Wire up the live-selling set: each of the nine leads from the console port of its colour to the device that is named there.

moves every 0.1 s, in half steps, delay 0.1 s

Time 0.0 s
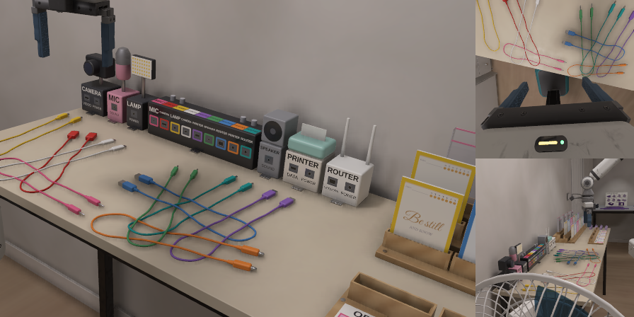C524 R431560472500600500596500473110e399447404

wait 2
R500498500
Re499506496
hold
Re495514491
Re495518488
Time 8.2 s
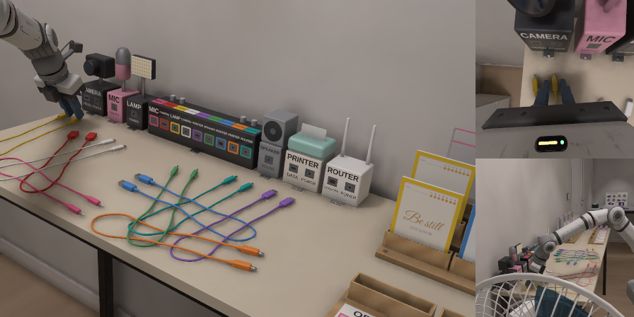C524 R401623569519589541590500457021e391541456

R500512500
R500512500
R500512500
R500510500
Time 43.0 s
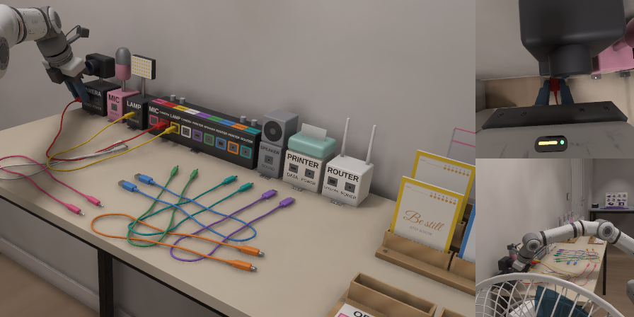C524 R401617586526589538583500444019e389558471

hold
hold
R499502499500500500510
R499502499500500500508
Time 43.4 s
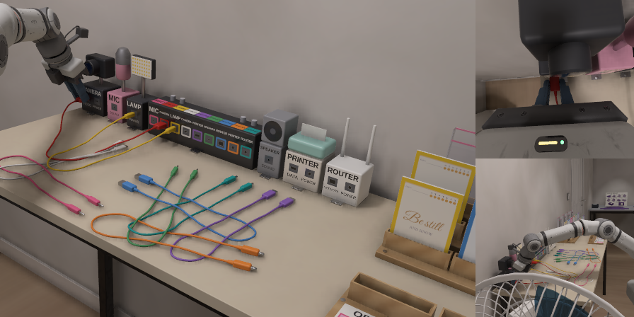C524 R401617586526588539583500444021e389557471

hold
hold
R499490496
R495464483
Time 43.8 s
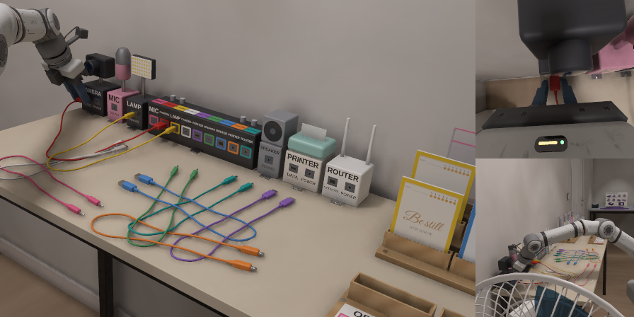C524 R401617586526588539583500444027e389557470

R501442462
R524444431500496500500
R551462409499494501500
R573486398499488501500
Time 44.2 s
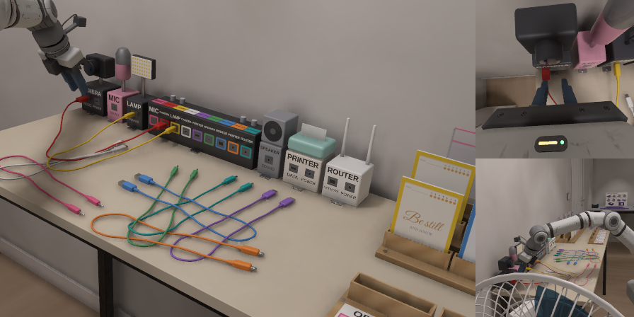C524 R404608575525588540584500446027e390547462

R580504397500484500500
R584512399499482499500
R579512403499482499500
R573516411500486500500
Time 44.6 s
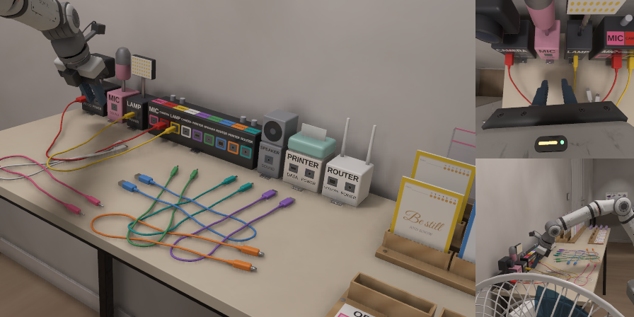C524 R423608551520588543590500457027e399529439

R564518422500490500500
R550520439497492500500
R537520457497496500500
R518512478
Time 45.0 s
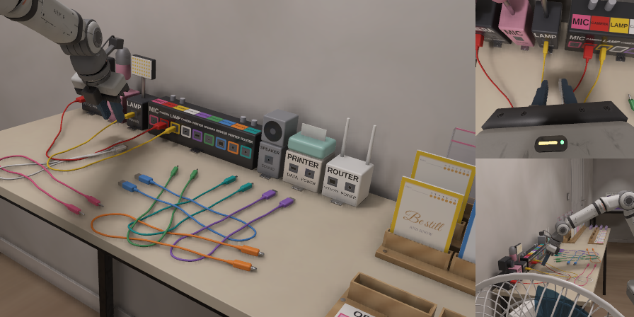C524 R434613538517588544593500463027e402524429

hold
R500500500
hold
R500506500500500500493
R499528499500498500500
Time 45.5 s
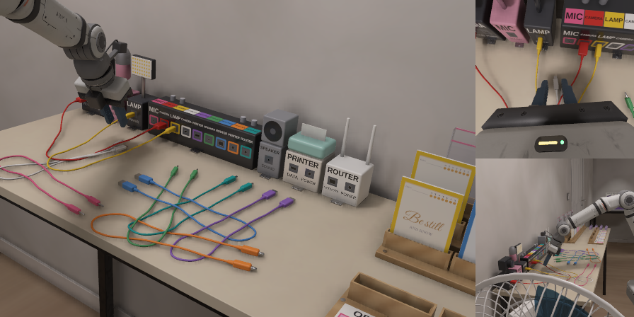C524 R435613537518588544593500463027e402524429

R499546499
R500546500
R500536500499498501500
R500520500
